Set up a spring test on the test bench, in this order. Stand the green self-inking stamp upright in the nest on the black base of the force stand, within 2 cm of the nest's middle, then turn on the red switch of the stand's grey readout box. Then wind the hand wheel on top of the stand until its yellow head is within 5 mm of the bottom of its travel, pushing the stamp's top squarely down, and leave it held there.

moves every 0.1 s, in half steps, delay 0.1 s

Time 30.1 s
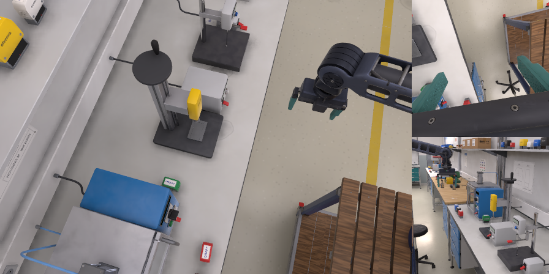C569 R571713347500600500596500472110e675637279

hold
R496504496500498500500
R491510493502494500500
R478526484506488501500
R465544473510480503500
R450560462516472503500
R442574455518466502500
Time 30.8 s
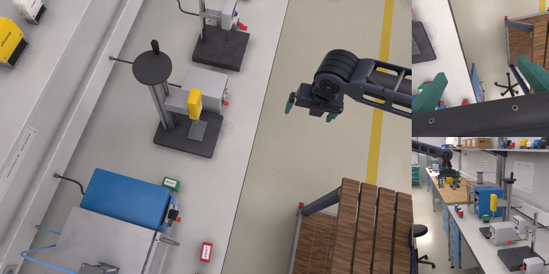C569 R566719344499600505598502482110e673637279

R435578450520462504500
R433582448520460504500
R431582446520460504500
R431584448520460504500
R431584446520460504500
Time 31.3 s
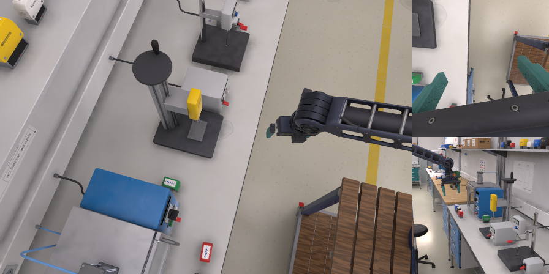C569 R554734334494598517600505507110e667639278

R431582448521460506500
R431584444521462506500
R429582446521462506500
R431584444520462504500
R429582446520460504500
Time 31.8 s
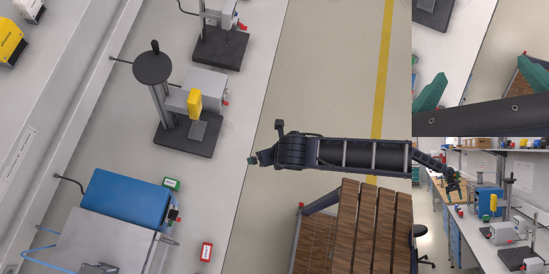C569 R538754322483594529592504538110e656643277

R433578448520462504500
R437572451518464504500
R450558460514472503500
R465540471510480503500
R478524484506488501500
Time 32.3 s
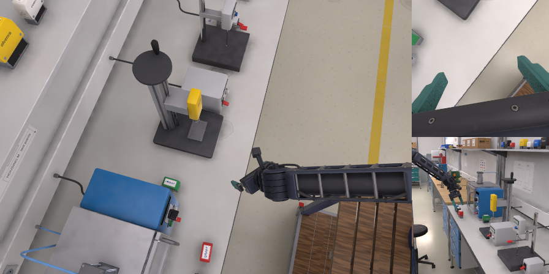C569 R526768313474590535581500559110e646647275

R489512491
hold
hold
hold
R498500500
R492504499502496502500
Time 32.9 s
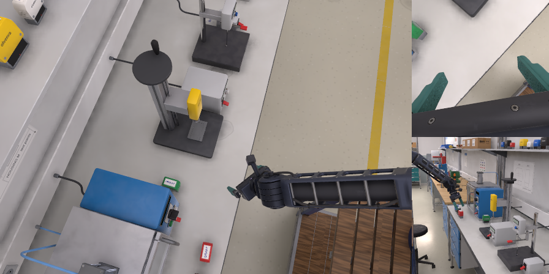C569 R525769312473589536579500561110e644648275

R480512498502492504491
R458526498505482508500
R434538498507474509483
R413548496509468513500
R399554493511462515491
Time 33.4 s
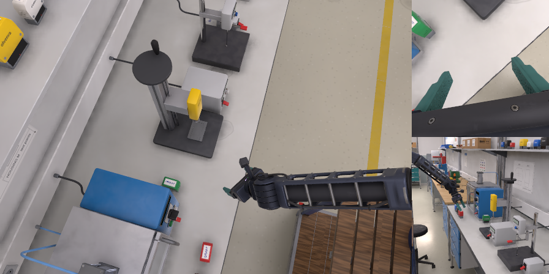C569 R515775311464586535571501570093e638652276

R395558491512460517500
R391558492512458517492
R391558492512458519500
R393558492512458519493
R399556491512462517500
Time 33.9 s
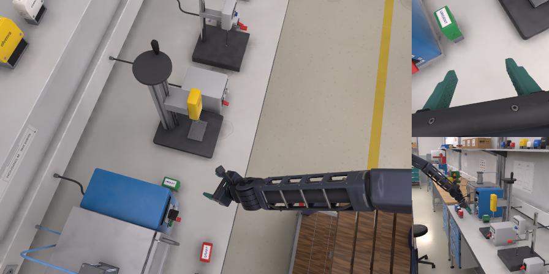C569 R493787310445578528548502588069e622663276

R411550490509464515500
R431538494507474511500
R453524496505482510500
R474512498503490506500
R488504499502494504497
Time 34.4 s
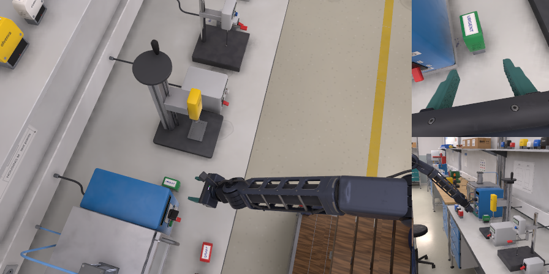C569 R479794308434572521531500595069e612672273

hold
R498500500
hold
hold
hold
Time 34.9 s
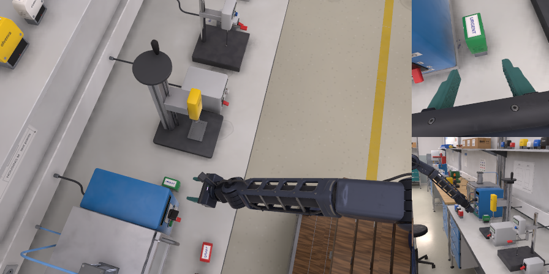C569 R479795308433572521530500595066e611672272

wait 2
R492504501500500502500
R484508503503500506497
R471514509503500512500
R463514511506500518500e446554370
R453516516508500523500e437574359
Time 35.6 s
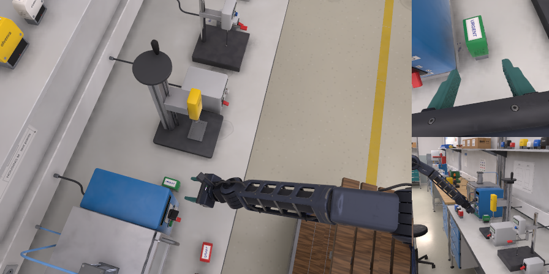C569 R475797309430568521530501595063e606677262

R439516517511500529497e428600352
R430520522511500533496e426618366
R432522520510500527500e433616400
R439522517508500521500e446598437
R453520514
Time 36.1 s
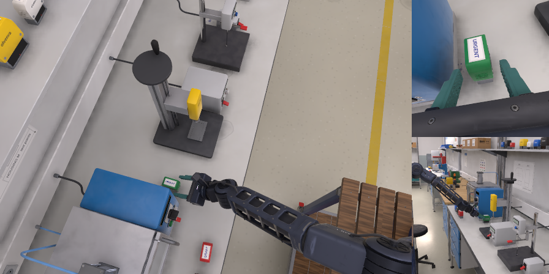C569 R461802314418552525529500596059e592697239

R465520511
R479512508
hold
hold
R500498500500500502469
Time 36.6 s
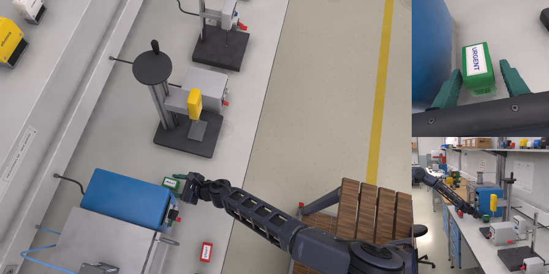C569 R457804315417550525530500596059e589703239

hold
R500500500
hold
hold
hold
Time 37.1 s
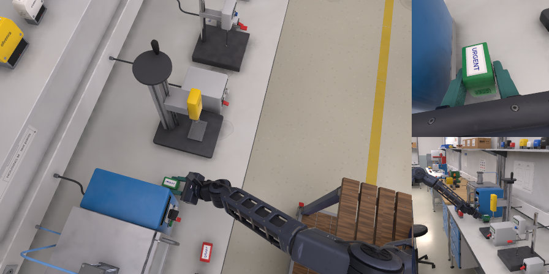C569 R457804315417550526530500596035e589703239

hold
hold
R500500500500500500491
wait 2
R502488498
R506472499
R518446504500504500500
R529428515500512500500
R543434536500524498500e530456475
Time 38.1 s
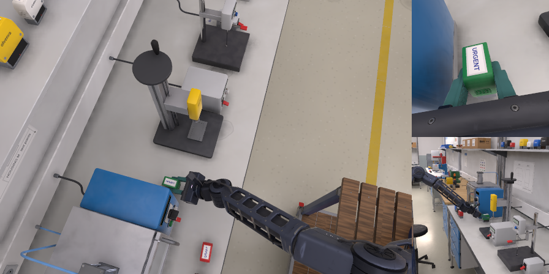C569 R459799315417550526530500595035e592697239

R552452560500534498500e519482460
R557476575500542498500e504510449
R557488581500546500500e495526446
R558494583502548502500e489536449
R558498583502548500500e486542453
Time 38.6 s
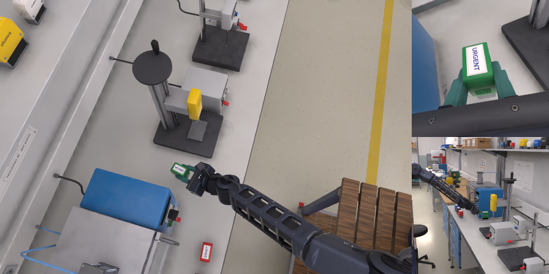C569 R470791328427551546553500585035e594697230

R560498583502548500500
R560498583500548500500
R562498583500548500500
R559498581500548500500
R557498575502544500500
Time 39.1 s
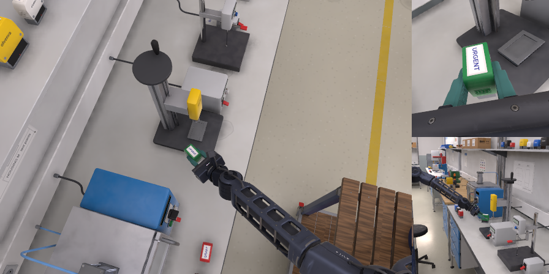C569 R483791347449550569581500559035e591705225

R552498568502540500500
R541498553502532500500
R527498536500522500500
R516500521500512500500
hold
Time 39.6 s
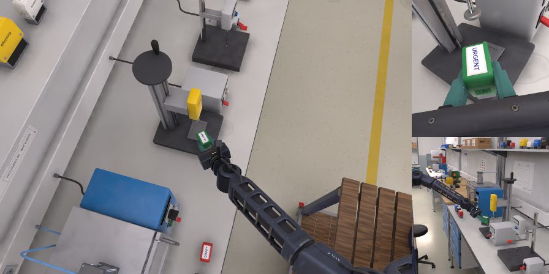C569 R491790357464550579591500541035e588711225

hold
hold
hold
R498500502500504500500
R495500507500510500500
R491502515500518500500
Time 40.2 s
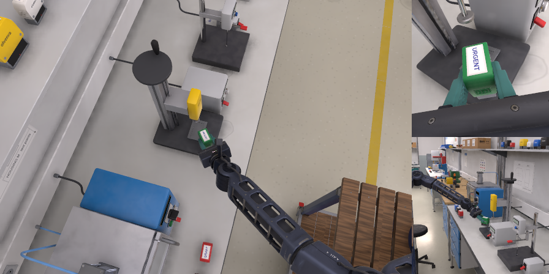C569 R491790358468550580593500537035e588712225

R486502521500526500500
R484506528500536500500
R481504530502540500500
R481506532502544500500
R479506530502544500500
